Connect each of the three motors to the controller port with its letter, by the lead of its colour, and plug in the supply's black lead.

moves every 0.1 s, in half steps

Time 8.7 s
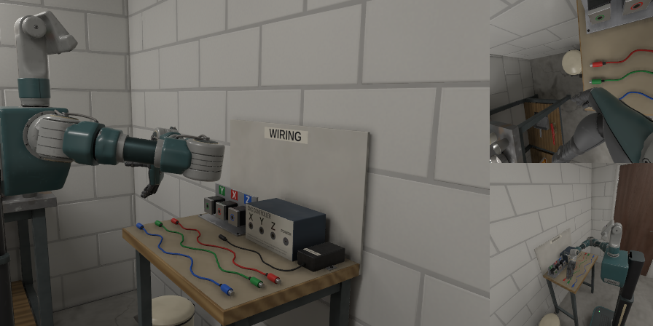C510 R412574586413538533547583530096t515488623i521606624m504606625r487607622l472604602e479539489

R538554511500476425500e500460547
R545542512499478429500e498460547
R549530514499480432500e496464542
R549520514498482438500e495462541
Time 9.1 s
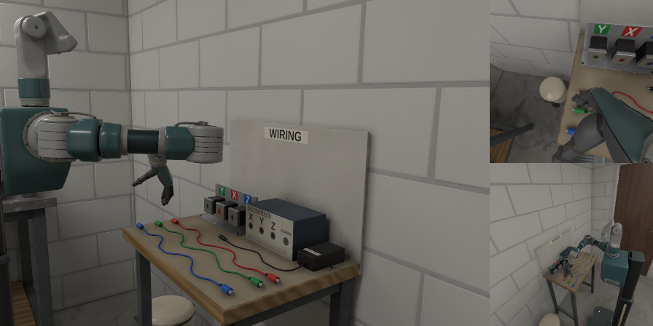C510 R422585588439577520576550541096t515488623i521606624m504606625r487607622l472604602e478531499

R549510514500484442500
R548502515500486448500
R542496515501488452500
R536492515501490458500
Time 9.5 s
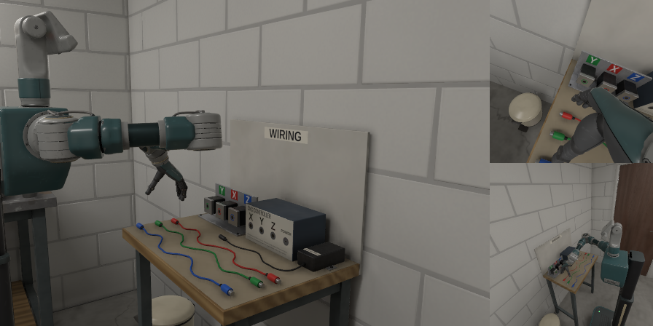C510 R434587591471594515585518550096t515488623i521606624m504606625r487607622l472604602e477524506

R532490513501492463500
R527488510501494469500
R521490508502496476500
R514490506502496482500
